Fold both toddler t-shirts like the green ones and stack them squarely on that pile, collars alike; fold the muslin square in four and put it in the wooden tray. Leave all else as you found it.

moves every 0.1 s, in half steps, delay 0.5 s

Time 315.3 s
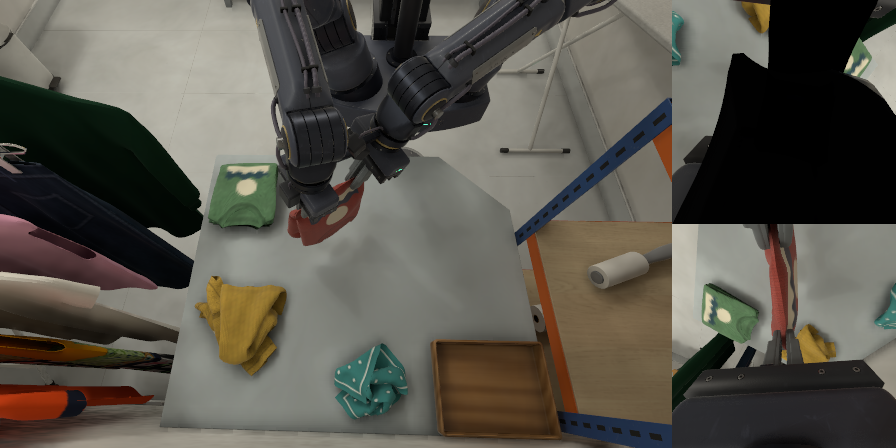C565 R483645326484599507551514415006e474567395 L506645340461592494450485585007e595569383

R479498516500530500500 L487498488500530500500
R484498515500526500500 L487498488500526500500
R486498512499522501500 L487498491500522500500
R488498510500520500500 L490498493499518501500
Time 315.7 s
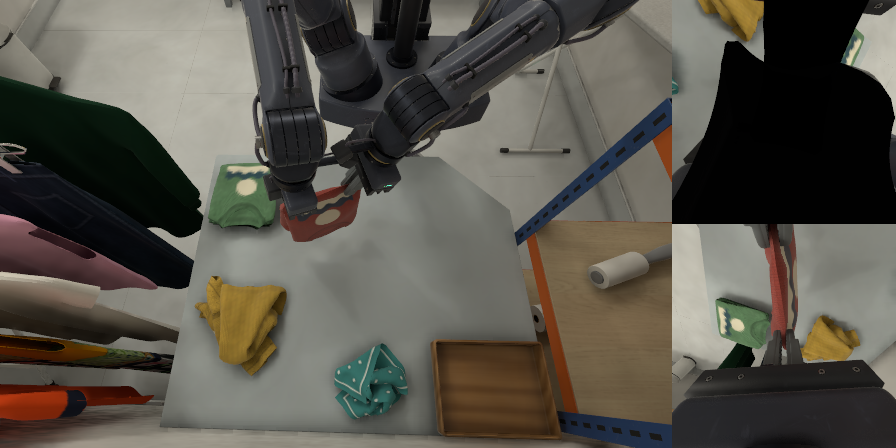C565 R478645329486598511529515405006e473566397 L504645337461592503472484595007e593575376

R492498509500516500500 L493498496499516501500
R496498507500510500500 L496498499500510500500
L497500500500506500500
L501498501
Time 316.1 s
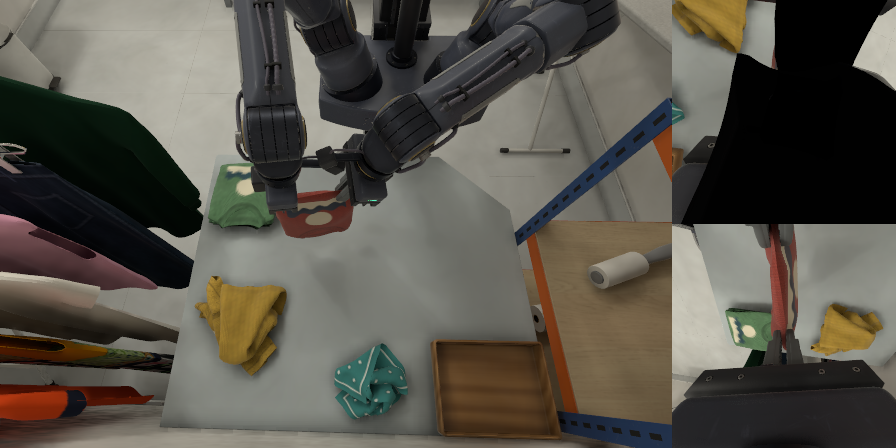C565 R473645331489598513507514401006e471565399 L500645333463592512493484598007e587583370

R500498503
hold
L501498501
hold
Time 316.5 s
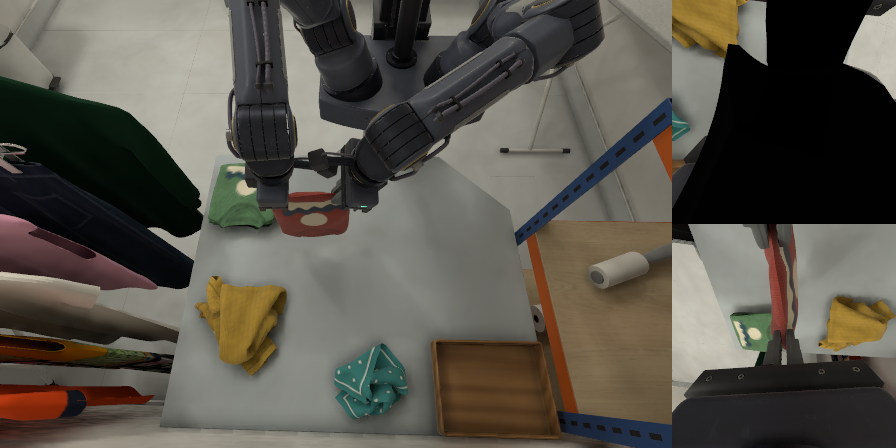C565 R472645333490598514499514401006e471565399 L499645332463592515501484599007e584586369

hold
hold
hold
hold
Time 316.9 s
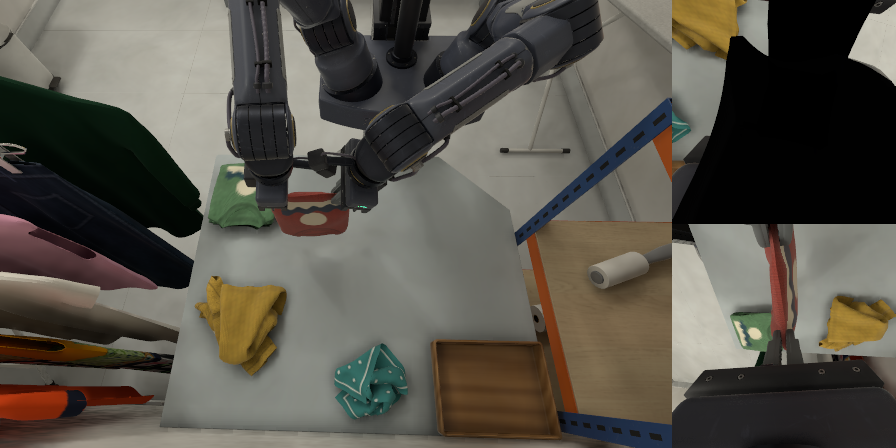C565 R471645333490598514500514401006e471565400 L499645332463592515501484599007e584586369

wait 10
B500497500
B500487500
B500473500
R494500503500502500500 B500459501
B500447501
B500440501
R496498502500500500500 B500439500
R501498501 B500443500
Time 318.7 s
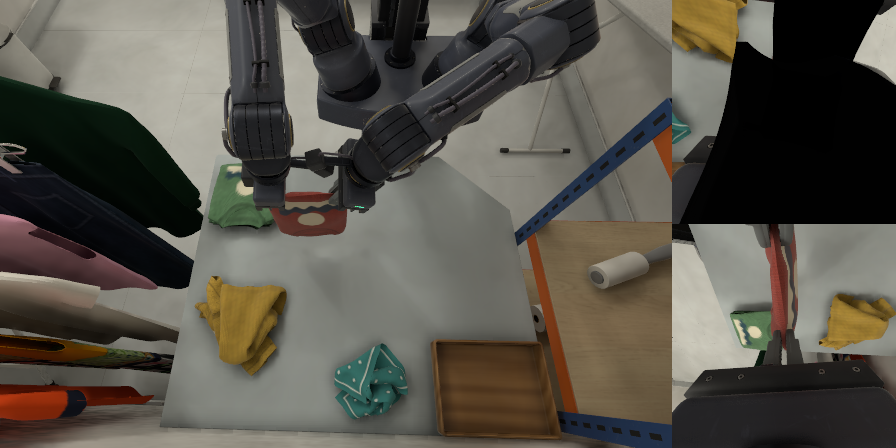C565 R467645333490598514500514401006e466565400 L495645332463592515501484599007e579586369

B500450500
B501463500
B501477500
hold
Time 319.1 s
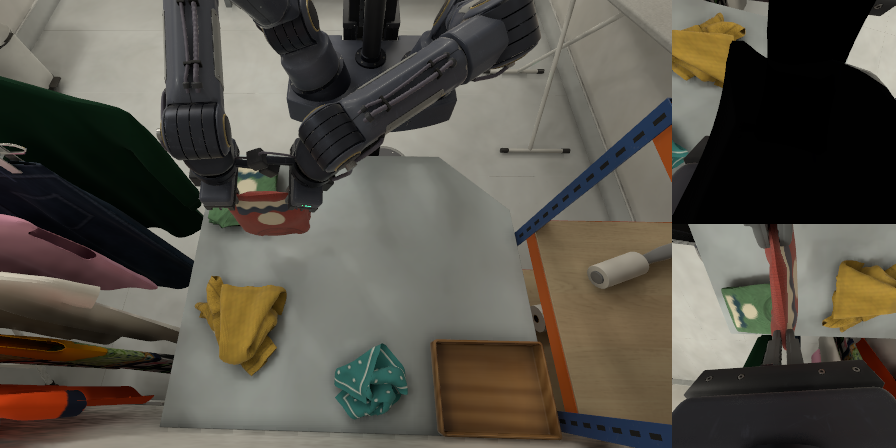C565 R446645334490598515499515401006e449565400 L473645333463592515501484599007e562586370

hold
hold
hold
hold
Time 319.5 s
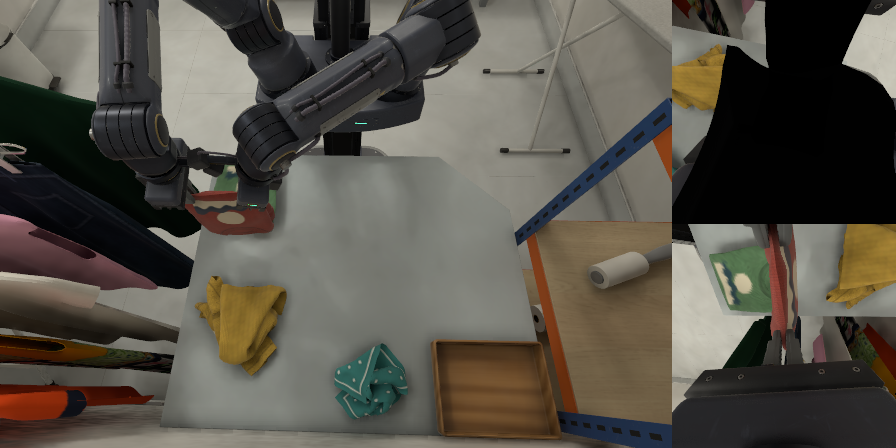C565 R427645334490598515499515401006e428565401 L454645334464592515501484599007e542586371

hold
hold
hold
hold
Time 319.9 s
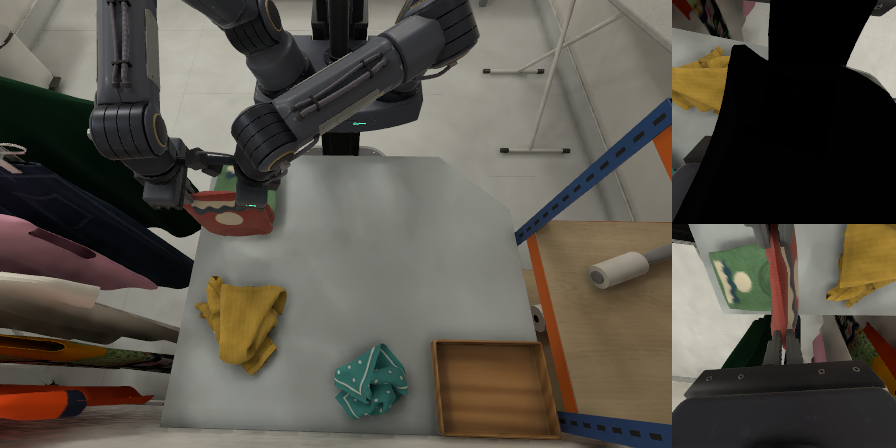C565 R427645334490598515499515401006e426565401 L454645334463592515501484599007e540586371

hold
hold
hold
hold
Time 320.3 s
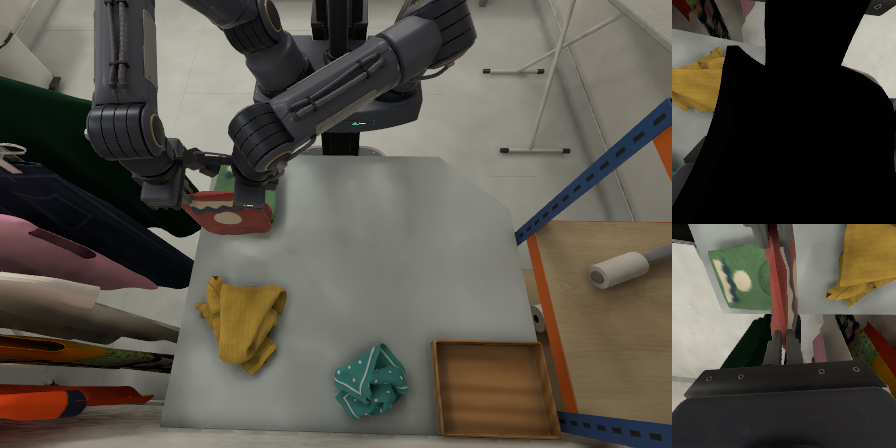C565 R427645334490598515499515401006e426565401 L454645334463592515501484599007e539586371

hold
hold
hold
hold
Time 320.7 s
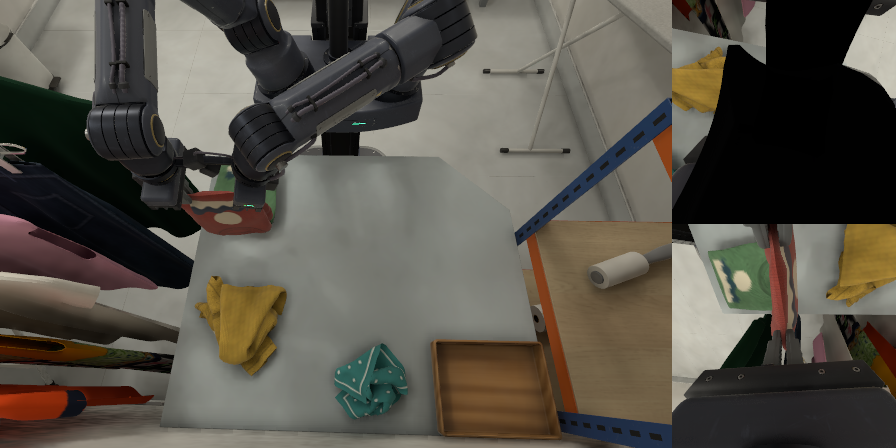C565 R427645334490598515499515401006e426565401 L454645334463592515501484599007e539586371

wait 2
R500498497 L500498497
R500500492 L500500492
R498502485 L498504485
R496504477 L499506480
R496508477 L498508479
R498512482 L498512482
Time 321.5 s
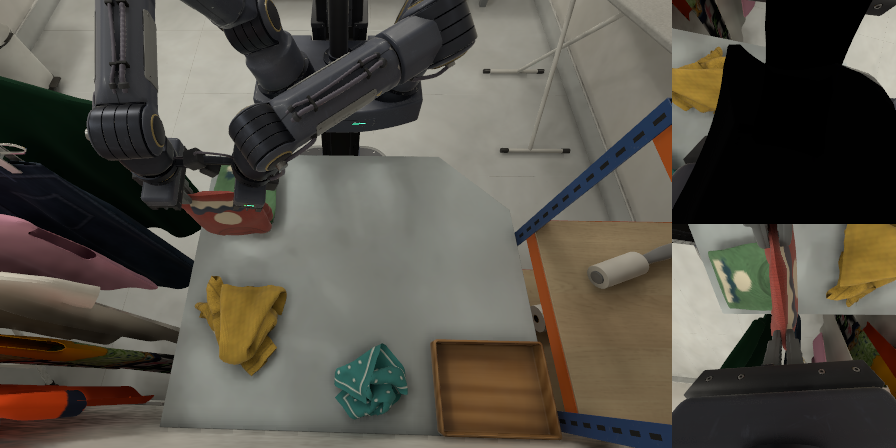C565 R427645334490598515499515401006e426565401 L454645334463592515501484599007e539586371

R498518487 L498516487
R500520492 L501520493
R501528496 L503528497
R503532500 L503534500
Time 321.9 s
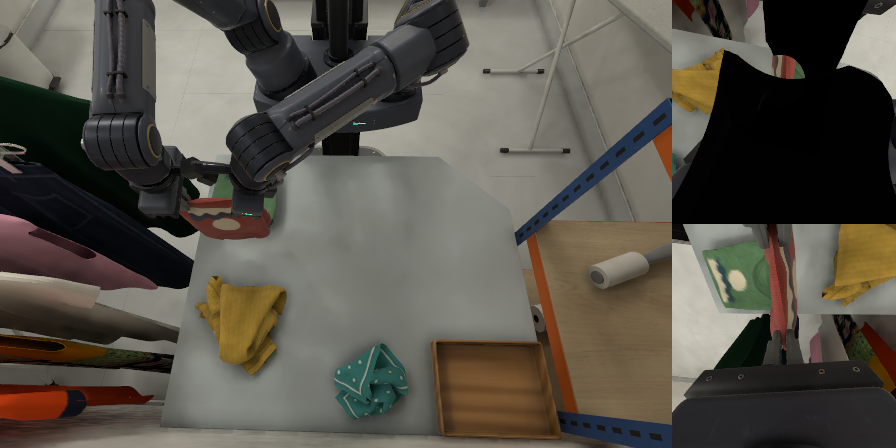C565 R426646330490598515499515401006e426568397 L453646329463592515501484599007e536589369

R501528501 L503528500
R502518504 L503518503
R503510511497500500500 L500510511497500500500
R502504521494500500500 L501504523494500500500
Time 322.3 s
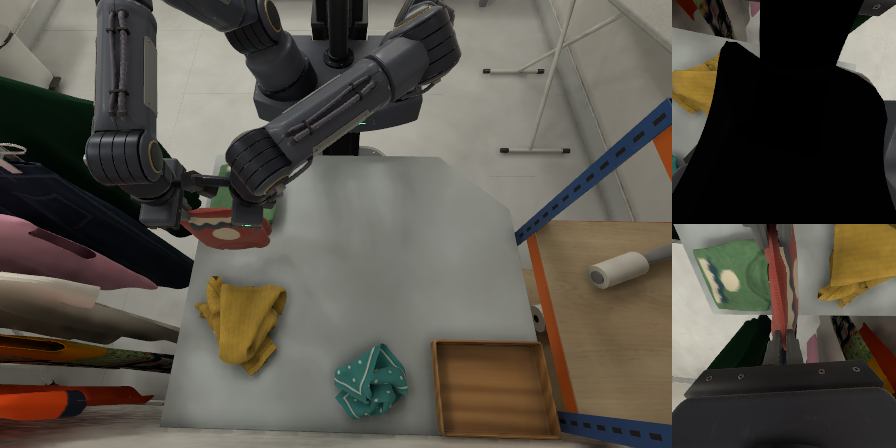C565 R425651327490598515499515401006e426570394 L453651327463592515501484599007e535592368

R503500532492500500500 L503500532492500500500
R501498540492500500500 L504498539492500500500
R502500542492500500500 L503500541492500500500
R502500542490500499500 L503500541489500500500
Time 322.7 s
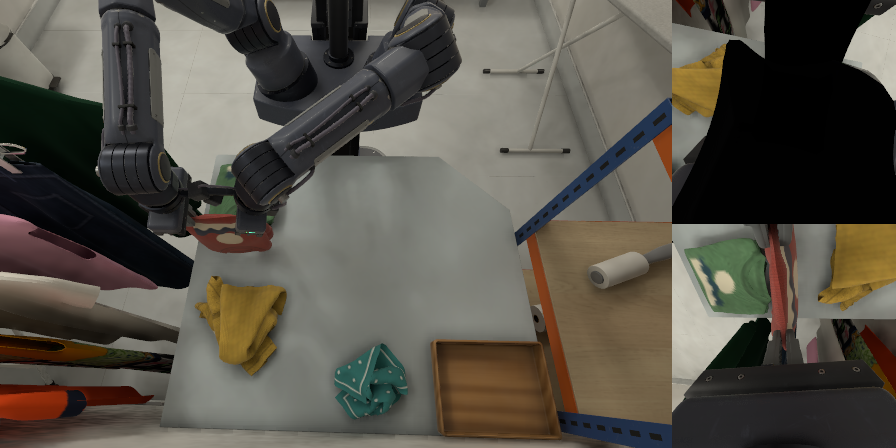C565 R425656327490598515499515401006e426571393 L453655327463592515501484599007e535594367

R501500540489500500500 L503500541489502500500
R500500538489502500500 L501500540489502500500
R501502537489502500500 L501502537490500499500
R501502537489500500500 L501502537489500500500
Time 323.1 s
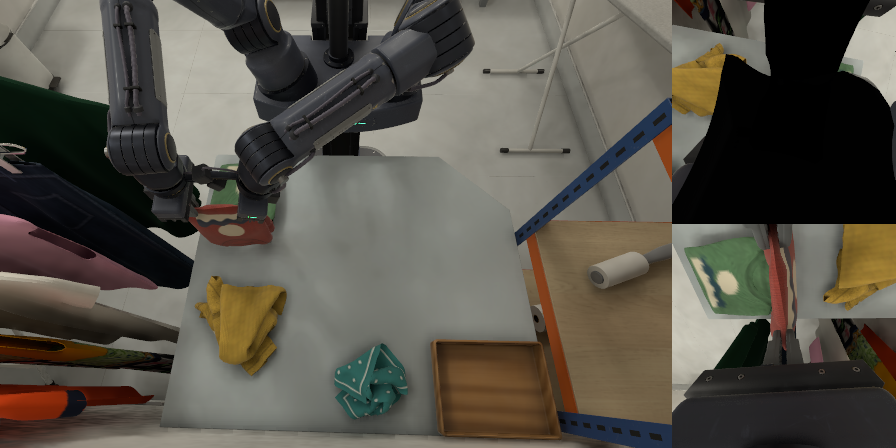C565 R425657335490599508500508400006e424565401 L453656334463593509501491600007e540587370

R501502537489500500500 L504502537487502499500
R501502537486500501500 L503502538486502501500
R501504537486500501500 L501504537486500501500
R501504537486500501500 L503504535486500501500
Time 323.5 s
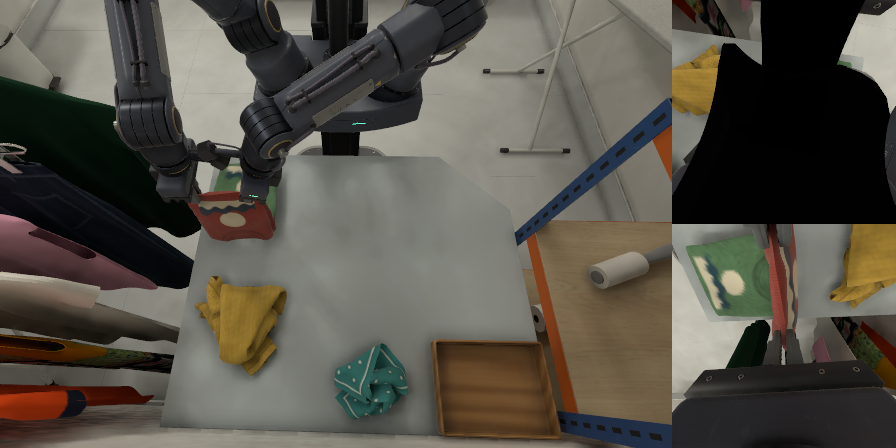C565 R425657342490599501499501400006e423562408 L453657341463593503501498600007e542582374

R503506535487502499500 L503506535487500499500
R503508535487502499500 L503508535487500499500
R501510534486500501500 L501510534486500501500
R501512534486500501500 L501512534486500501500
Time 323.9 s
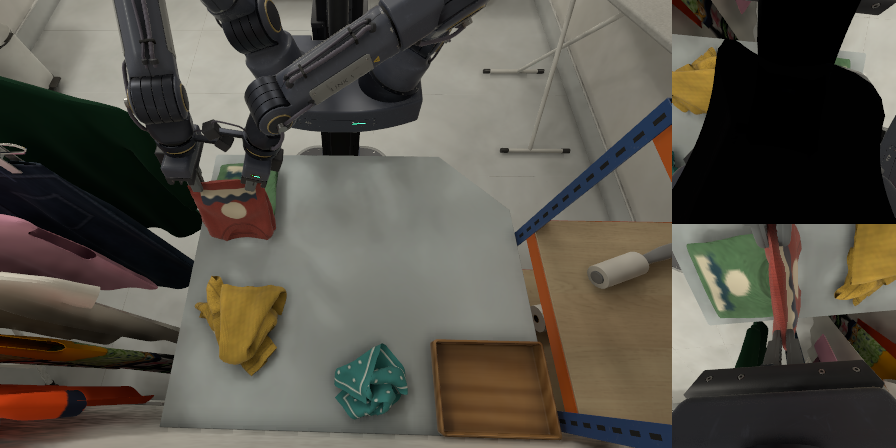C565 R425658349490599492499492400006e422558418 L453658349463593494502507600007e543575379

R501514534486500501500 L501514534486500501500
R501518534486500501500 L501516534486500501500
R501518531486500501500 L503518532486502501500
R501516528489500500500 L503518530487502499500
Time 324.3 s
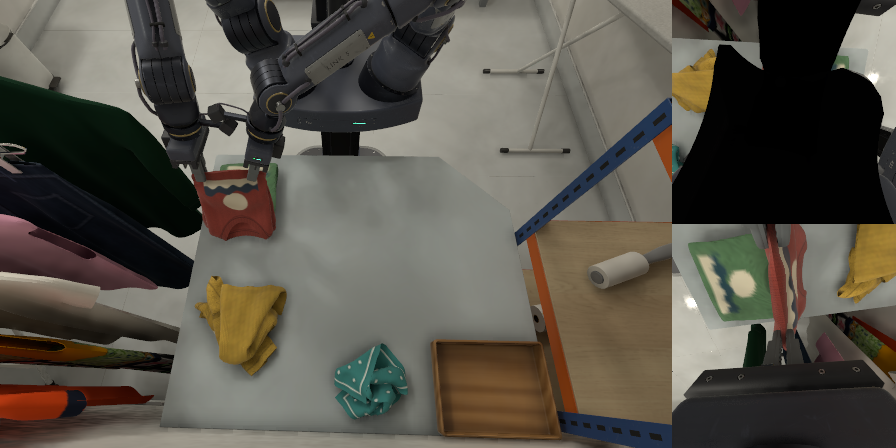C565 R426660356490598483499482402006e422555427 L453659356463592485502516599007e541570385

R501512523492500500500 L502512521490500499500
R501508517493500502500 L501508514492500500500
R502504510
L503500506
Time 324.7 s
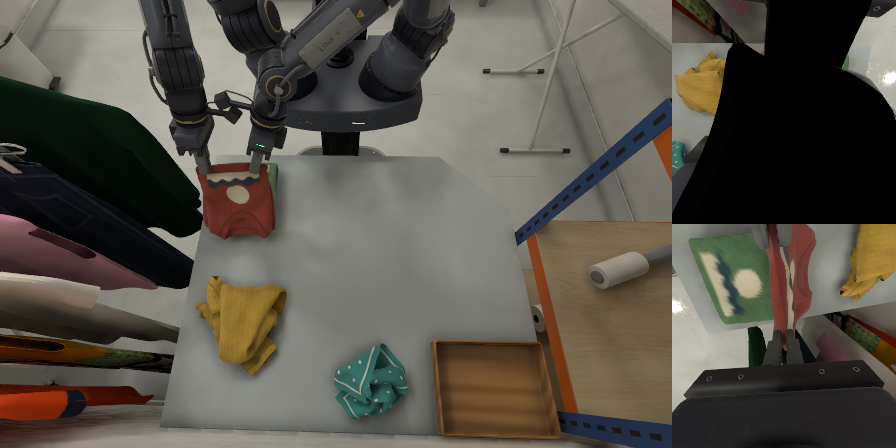C565 R425664363490595472499471404006e422554436 L453663363463589475502527596007e535564394

hold
hold
R501498501 L501498501
hold
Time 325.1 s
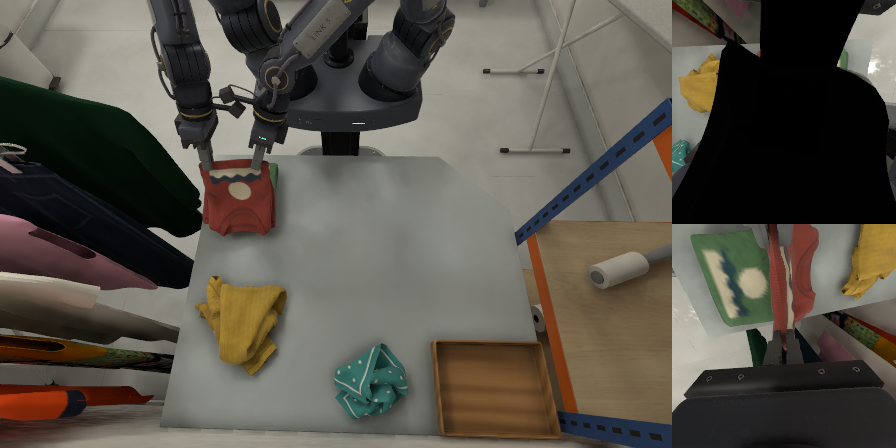C565 R425666367489594467499467406006e422554438 L452666367463588470502533594007e531562399

hold
Le495498506
Le488494519
Le483492528
R500498503499500499500 Le481492529
R502502507 L502502507
R502508513 L502508513497500500500
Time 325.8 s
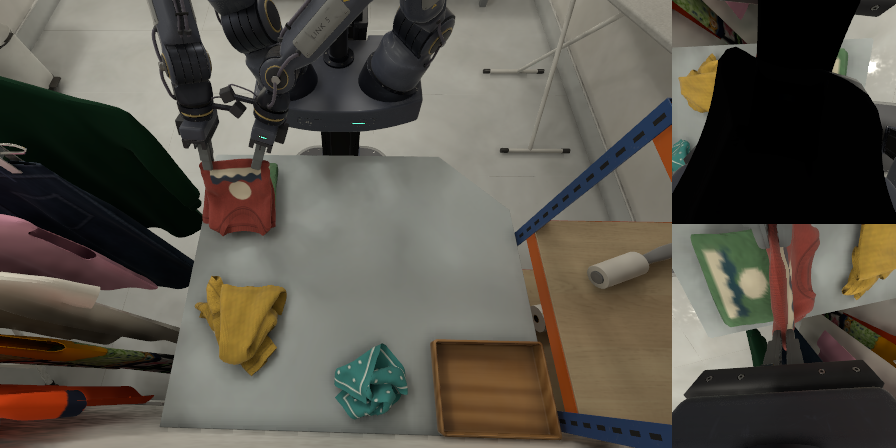C565 R425666367489594467499467406006e422554438 L453666367463588471502533594007e531562399

R502516518497502500500 L504516520
R501522525494502500500 L502522527494500500500
R501526528494500500500 L501526528494500500500
R501528531494500500500 L501528528494500500500
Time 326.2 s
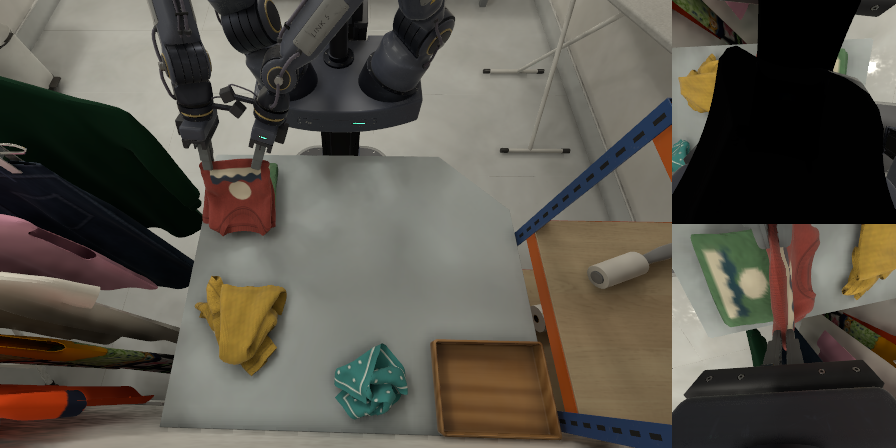C565 R425666367490594467499467406006e422554439 L453666367463588471502533594007e528560404

R501528528496500502500 L502528527
R502528527496500502500 L502528527496500499500
R502528524496500502500 L502528527494500500500
R502526524494500500500 L502526524494500500500
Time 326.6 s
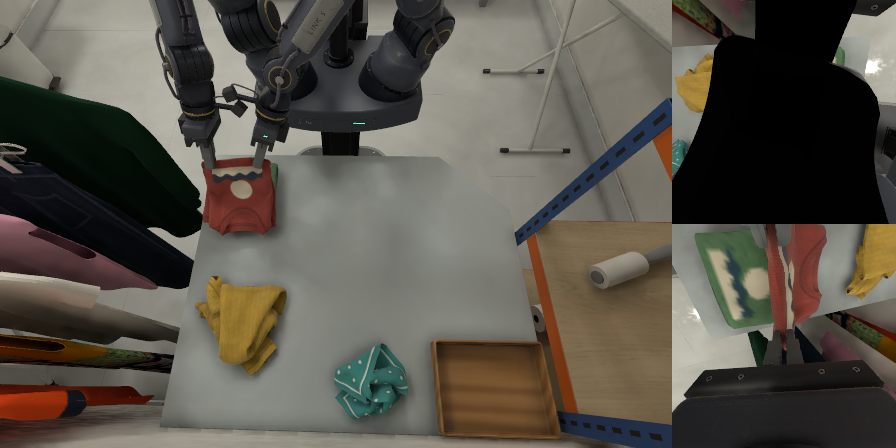C565 R425670370490593465498465406006e422554438 L453669370463587469502534594007e523560409

R501526523 L502526521
R502528521 L502528521497500500500
R502528518497500500500 L501528520496500502500
R502528518494500500500 L502528518494500500500
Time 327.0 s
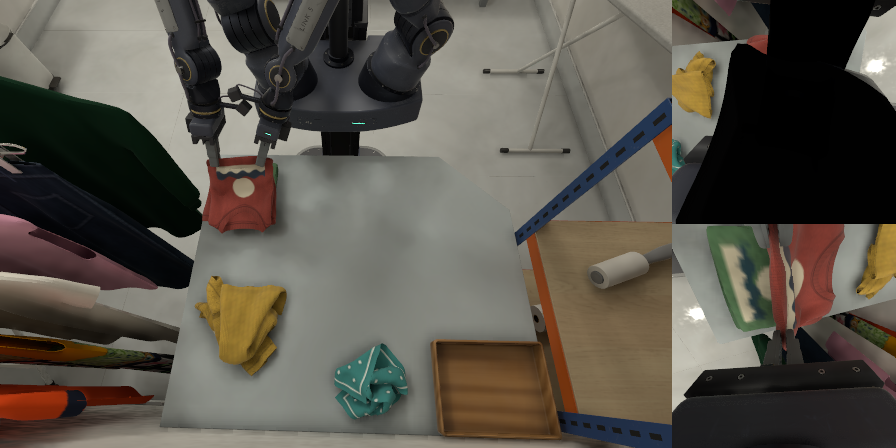C565 R425676375489592462499462408006e422554436 L453675375463587466502537593007e514561418

R503528517 L503528517
R503526514 L503528517
R503520511497500500500 L502522513497500500500
R502514510e468522484 L502514510
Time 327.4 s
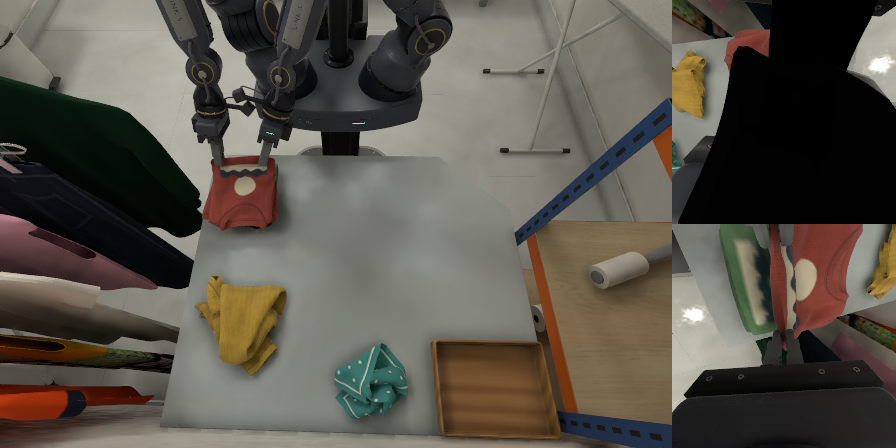C565 R425682380489591460499460408006e420556430 L452681380463586464502539592007e504564429

R502508507e477516492 L503506506
L503502503
R503500500
hold
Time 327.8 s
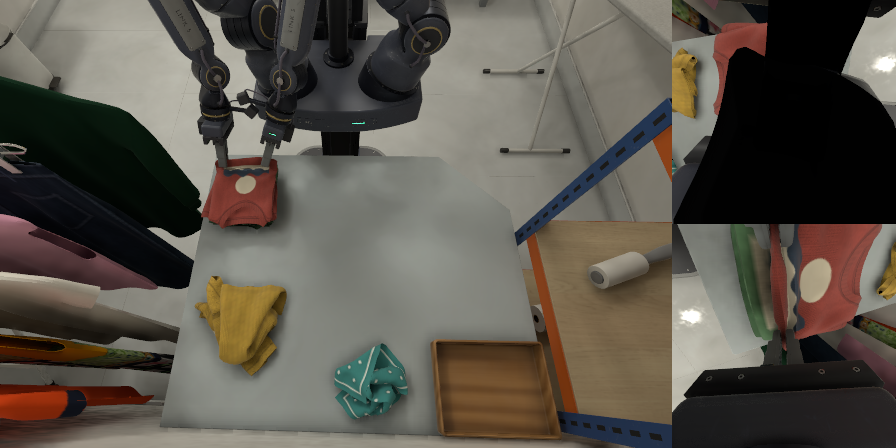C565 R426689384490590458499458409006e411562422 L452688383463585462502542591007e494572441

hold
hold
R500498503 L502500504
R502496504503500500500 L500498506503500500500
